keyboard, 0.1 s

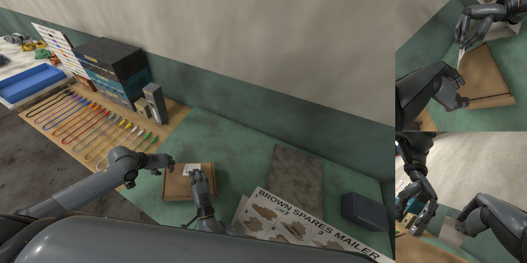R -23 592 220, -27 44 85, 2 -88 47, 0, tips 17 38 123, 24 50 125, 6 51 123, -13 47 120. L -152 635 251, 4 100 3, -92 5 -38, 32, tips 17 -23 123, 26 -71 125, 6 -71 124, -15 -72 121. Base. Camera 1550, 0 80 60, 100 0 0

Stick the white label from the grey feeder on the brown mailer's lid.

R> f9 s5
